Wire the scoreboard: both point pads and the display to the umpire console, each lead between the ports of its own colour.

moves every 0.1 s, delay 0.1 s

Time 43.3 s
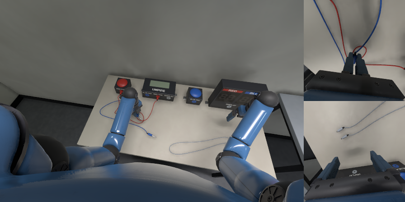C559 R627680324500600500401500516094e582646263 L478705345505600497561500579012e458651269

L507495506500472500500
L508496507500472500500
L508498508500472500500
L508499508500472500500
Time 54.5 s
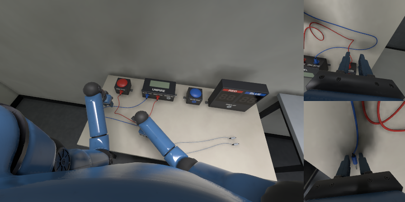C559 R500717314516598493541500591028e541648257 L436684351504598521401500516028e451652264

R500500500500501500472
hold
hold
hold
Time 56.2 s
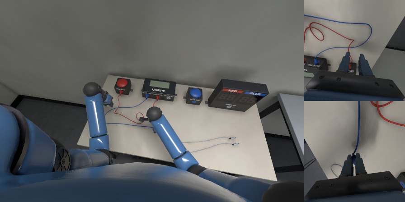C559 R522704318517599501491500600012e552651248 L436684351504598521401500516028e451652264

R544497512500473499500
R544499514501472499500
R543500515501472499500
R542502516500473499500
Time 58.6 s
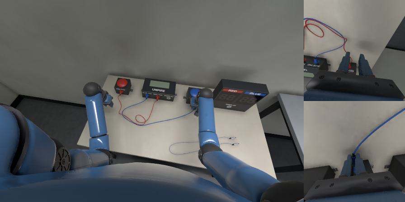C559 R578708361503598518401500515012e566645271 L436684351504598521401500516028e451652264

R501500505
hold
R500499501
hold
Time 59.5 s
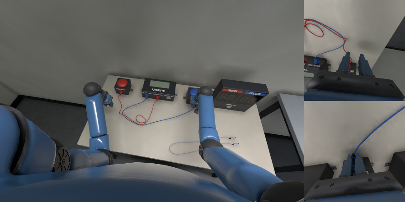C559 R579708365503598518401500515012e566643276 L436684351504598522401500516028e451652265

R503500512
R503500514
R503500516
R503500516
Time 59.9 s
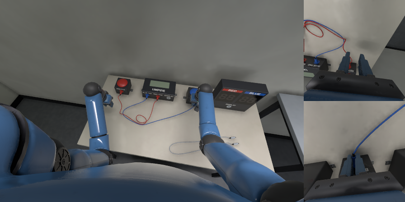C559 R579708369502599517401500515012e567640281 L436684352504598522401500516028e451652265

R503500514
hold
hold
hold
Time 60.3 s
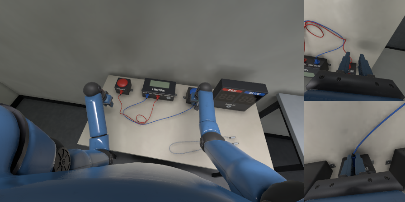C558 R580708369502599516401500515012e567640283 L436684352504598522401500516028e451652266

R503500510
R502500507
R501500504
R501500501
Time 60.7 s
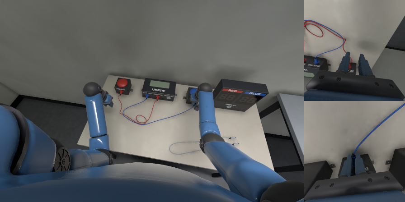C559 R579708368503599517401500515012e567641280 L436684351504598522401500516028e451652265

R500500500
R500500499
R500499498
hold
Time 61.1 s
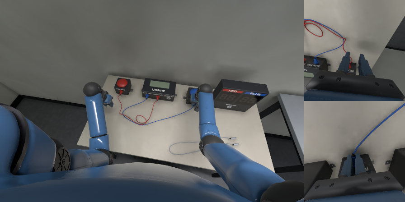C559 R579708367503598518401500515012e567641278 L436684351504598521401500516028e451652264

hold
hold
R500499499
hold
hold
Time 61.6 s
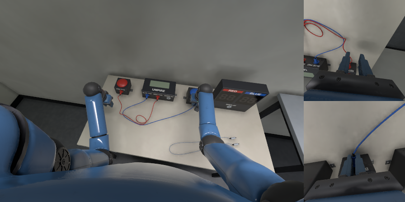C559 R579708367503598518401500515012e567641278 L436684351504598521401500516028e451652264

hold
R500499498500500500516
hold
hold
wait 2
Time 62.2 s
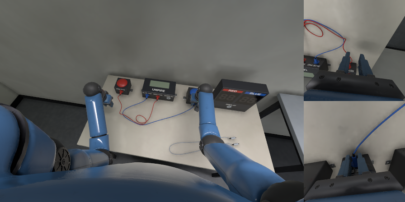C559 R579708367503598518401500515028e567641278 L436684351504598521401500516028e451652265

hold
R500499499
R500495495
R500490489501501500500
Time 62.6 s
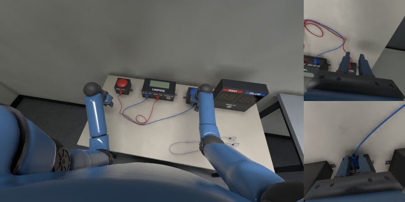C559 R579708366503598518401500515028e566642277 L436685351504598521401500516028e451652264

R502484481501504500500
R507481471500508500497
R514482464500514500500
R522485460499520500500
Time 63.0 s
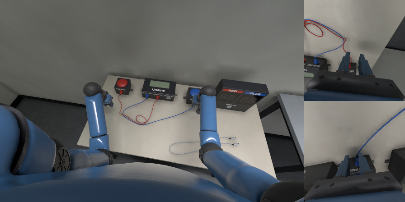C559 R582700357504598519403500524028e566647265 L436684351504598521401500516028e451652264

R531490459499525500500
R536495459499527500500
R540498460499527500500
R543500462500528499500
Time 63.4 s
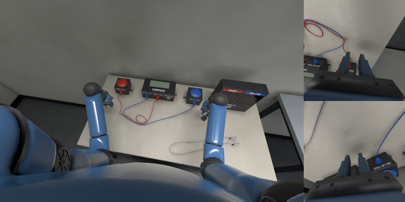C559 R595697339510598515419499558025e567651253 L436684351504598521401500516028e451652265

R544502463500529499500
R545504463499529500500
R546506464499529500500
R544507467500528500500
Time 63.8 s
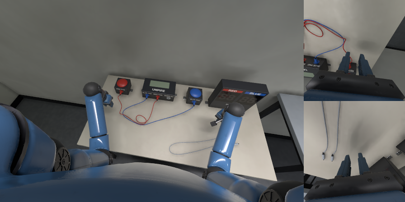C559 R615698322516598509451500587025e569652248 L436684351504598521401500516028e451652265

R541508470500525500500
R534507475499521499500
R524504483499515499500
R514503490500509499500
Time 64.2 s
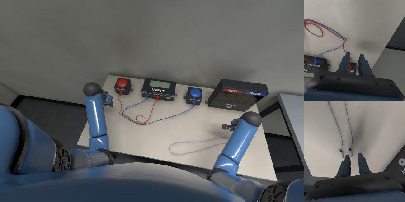C559 R632701310518598503485500599025e571651247 L436684351504598521401500516028e451652265

hold
R500500499
hold
hold
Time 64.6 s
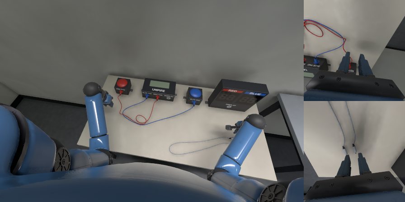C559 R634701309518598502490500600025e572651247 L436684351504598521401500516028e451652264

hold
hold
R500500501
hold
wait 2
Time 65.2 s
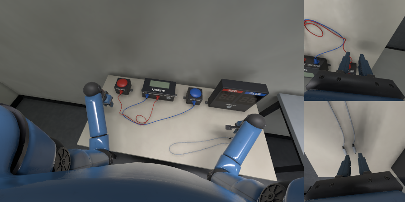C559 R634701309519598502490500600025e572651247 L436684351504598521401500516028e451652264

R500506500500498501500
R500514501500496501500
R501522501500495501500
R500526500499495501500
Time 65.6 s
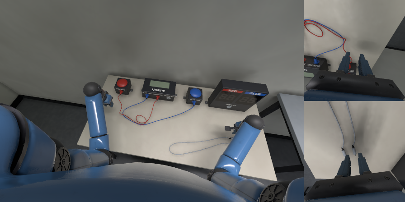C559 R634707309517599503485500599025e572651247 L436684351504598521401500516028e451652265

R500524500500497500500
R500519500
R500512500500499500500
R500506500
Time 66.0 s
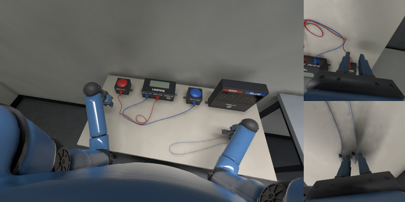C559 R634716309517599503482500598025e572651247 L436684351504598521401500516028e451652264

R500502500
hold
R500500500500500500475
hold
hold
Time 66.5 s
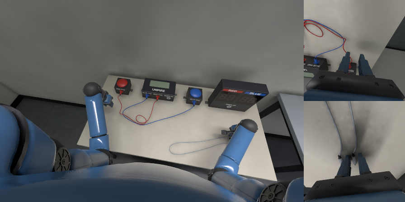C559 R634717309517599503482500598025e572651248 L436684351504598521401500516028e451652264

hold
hold
hold
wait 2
R498495500
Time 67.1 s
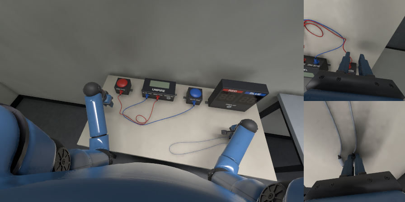C559 R634717309517599503482500598010e572651248 L436684351504598521401500516028e451652264

R495490501500498500500
R485484505500494500500
R474478510500491500500
R462478514500487500500
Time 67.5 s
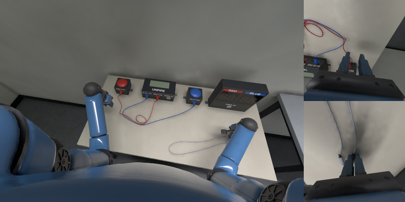C559 R629711311517599504476500597010e569652246 L436684351504598521401500516028e451652264

R452482518501483500500
R446487521501482500500
R444491522500482501500
R444494523500482501500
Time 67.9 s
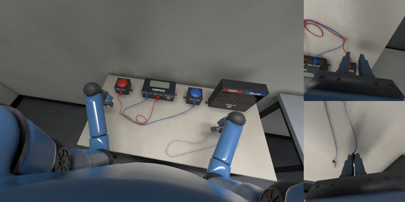C559 R605704320515598509449500586010e564653242 L436684351504598521401500516028e451652265

R445497523500482501500
R446499524500482500500
R446500525500482500500
R445501526500482501500
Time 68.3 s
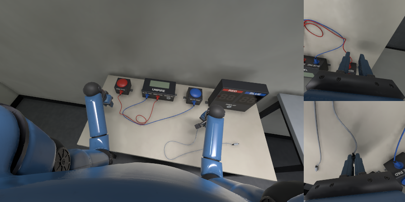C559 R583703329513598512430501572010e562652244 L436684351504598521401500516028e451652264

R446501527501482501500
R447503529501482501500
R447504531500482501500
R448504533500482501500
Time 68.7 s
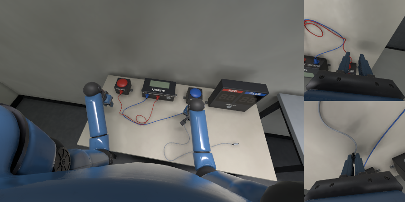C559 R560704341509598515413500550010e559651254 L436684351504598521401500516028e451652265

R450505535501482500500
R455506539501483500500
R462506542500485501500
R474505540500489501500
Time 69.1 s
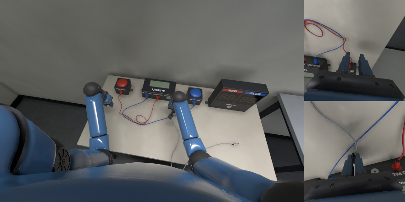C559 R539706357505598517403501525010e552645271 L436684351504598521401500516028e451652264

R485504536501493501500
R494502525501496501500
R500500514
R501499506
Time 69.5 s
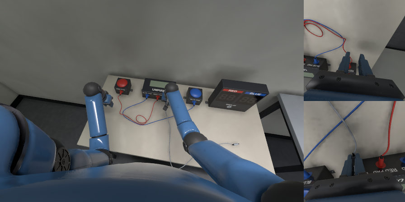C559 R532708369503598518401500516010e549638282 L436685351504598521401500516028e451652264

hold
hold
hold
R501500503
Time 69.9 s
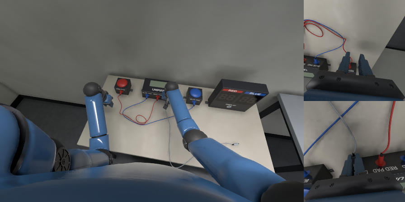C559 R533708371502598518401499516010e549638283 L436684351504598521401500516028e451652265

R502500506
R501500507
R501500506
R501499507
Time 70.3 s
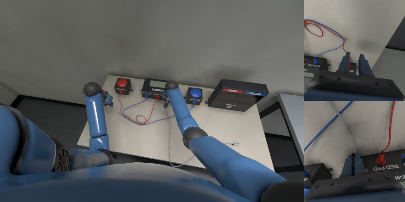C559 R533708373503598518401500516010e549636286 L436684351504598521401500516028e451652264

R501499507
R501500507
hold
hold
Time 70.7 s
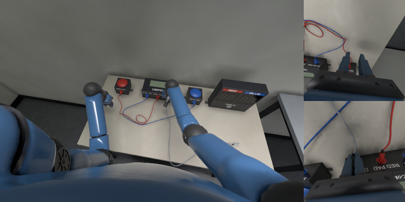C559 R533708375502599517401500516010e549634289 L436684352504598522401500516028e451652265

R501500508
R502500511
R503500514
R503500514
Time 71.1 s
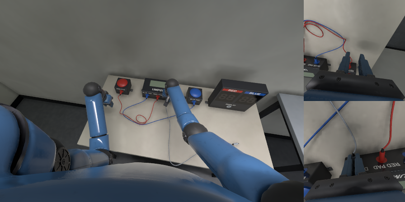C559 R534708376502599516401500516010e549633291 L436684352504598522401500516028e451652266

R502500513
hold
hold
R502500510
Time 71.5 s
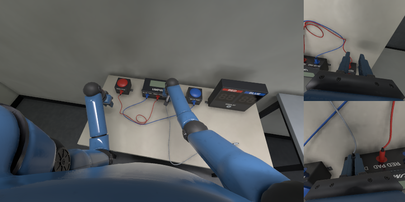C559 R534708377502599516401500516010e549632292 L436684352504598522401500516028e451652266

R501500507
R501500504
R500500501
R500500499
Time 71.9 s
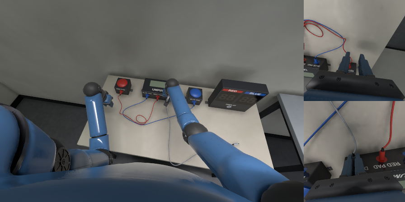C559 R534708375502599517401499516010e549634288 L436684351504598521401500516028e451652265

R500500498
hold
hold
R500499498500500500518
hold
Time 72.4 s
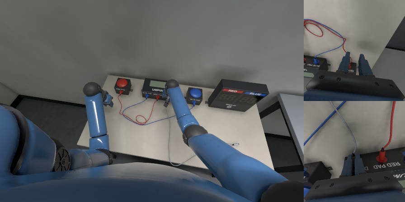C559 R534708374502598518401499516010e549635287 L436684351504598521401500516028e451652264

hold
hold
R499500499
hold
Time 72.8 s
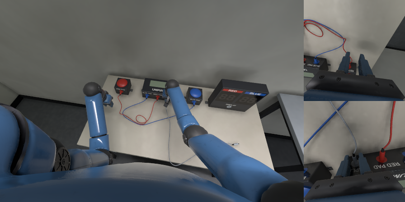C559 R534708374502598518401499516028e549635287 L436684351504598521401500516028e451652265

R500500500
R500496497
R500492493
R503486484500502499500
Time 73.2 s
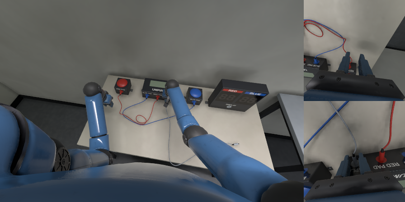C559 R533707373502598518401499516028e549637284 L436685351504598521401500516028e451652264

R509481475500505499497
R519482466501509499500
R530484461501513499500
R539489459501517499500
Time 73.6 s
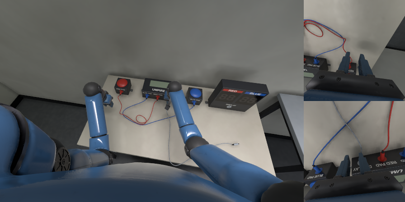C559 R540699361505598519403500526028e554645269 L436685351504598521401500516028e451652264

R545493461501519499500
R549496462501519499500
R551498463501520499500
R552499465502520498500
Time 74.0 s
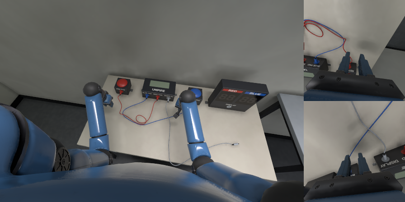C559 R560696344511598519414500551025e559651252 L436684351504598521401500516028e451652265

R553500465502520498500
R553501466501520498500
R552502467501520498500
R552502468501519498500
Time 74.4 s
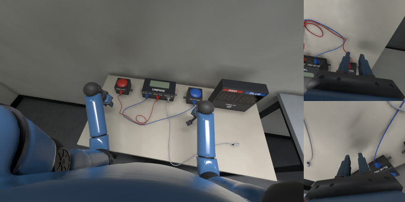C559 R583696330519597517434500575025e561653240 L436684351504598521401500516028e451652265

R553503468500519497500
R554503468500520497500
R554504468501520497500
R554505469501520497500
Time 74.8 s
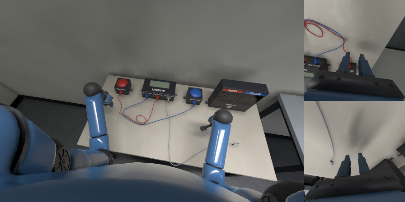C559 R609698314527596511462500592025e561653235 L436684351504598521401500516028e451652264

R554505469500519498500
R551505471500518498500
R545505474500516497500
R532504481500512497500
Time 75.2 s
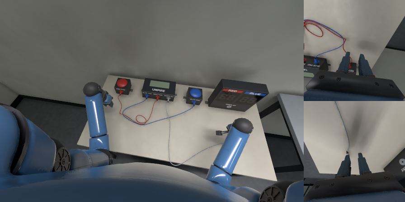C559 R631700301531595504488500599025e563653237 L436684351504598521401500516028e451652264

R520503488500508498500
R510501495
hold
R501500500
